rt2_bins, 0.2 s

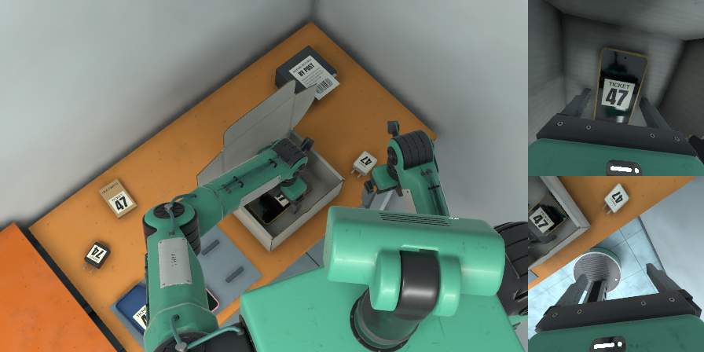R 405 -295 166, 0 0 -100, 0 -100 0, 110. L 534 -89 16, 0 0 -100, -92 -38 0, 92. Base. Camera -76 240 1629, 38 -17 -91, -34 -94 4

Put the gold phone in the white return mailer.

0 128 128 128 128 128 128 0 128 128 128 128 128 128 35 128 128 128
